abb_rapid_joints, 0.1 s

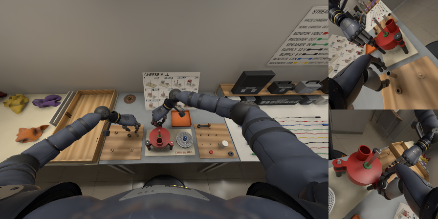R joints 62 17 -90 71 104 -59 -75, 472 26 988, 1 0 -100, -45 89 0, 21, tips 15 30 124, 24 66 125, 7 67 125, -10 40 62, -21 40 55. L joints 24 49 -48 95 82 -56 -57, 442 201 963, 0 0 -100, -18 98 0, 29, tips 15 -24 124, 24 -69 125, 7 -69 125, -10 -40 66, -21 -39 60. Torso joints 924. Base. Head 0 54. Camera 123 -1 1626, 58 0 -81, 0 -100 0
T_ROB_R: MoveAbsJ [62.4,16.5,-90.0,70.5,104.0,-58.8,-74.7], vmax, fine, tool0;
T_ROB_R: g_MoveTo 21.4;
T_ROB_R: Set_thumb [15.3,30.2,123.5];
T_ROB_R: Set_index [23.6,65.9,125.1];
T_ROB_R: Set_middle [6.7,67.3,124.7];
T_ROB_R: Set_ring [-9.9,40.2,61.8];
T_ROB_R: Set_little [-21.1,40.1,55.5];
T_ROB_L: MoveAbsJ [24.5,48.9,-47.5,95.3,82.2,-56.3,-57.4], vmax, fine, tool0;
T_ROB_L: g_MoveTo 29.4;
T_ROB_L: Set_thumb [14.9,-24.4,124.2];
T_ROB_L: Set_index [23.8,-68.7,125.2];
T_ROB_L: Set_middle [6.6,-68.8,124.9];
T_ROB_L: Set_ring [-9.8,-40.2,66.1];
T_ROB_L: Set_little [-21.1,-39.4,59.8];
Set_torso [924.4];
Set_base [0.0,0.0,0.0];
Set_head [0.0,54.3];

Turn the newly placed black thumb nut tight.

T_ROB_R: MoveAbsJ [62.6,22.5,-93.4,81.6,93.0,-43.7,-46.4], vmax, fine, tool0;
T_ROB_R: g_MoveTo 6.8;
T_ROB_R: Set_thumb [16.7,43.9,119.9];
T_ROB_R: Set_index [22.6,59.5,123.5];
T_ROB_R: Set_middle [6.4,58.6,122.5];
T_ROB_R: Set_ring [-9.9,40.2,59.2];
T_ROB_R: Set_little [-20.9,40.1,54.3];
T_ROB_L: MoveAbsJ [24.5,48.9,-47.5,95.3,82.2,-56.4,-57.3], vmax, fine, tool0;
T_ROB_L: g_MoveTo 29.5;
T_ROB_L: Set_thumb [15.0,-24.2,124.2];
T_ROB_L: Set_index [23.8,-68.9,125.2];
T_ROB_L: Set_middle [6.6,-69.0,124.9];
T_ROB_L: Set_ring [-9.9,-40.3,66.8];
T_ROB_L: Set_little [-20.6,-39.4,59.3];
Set_torso [923.5];
Set_base [0.0,-0.1,0.0];
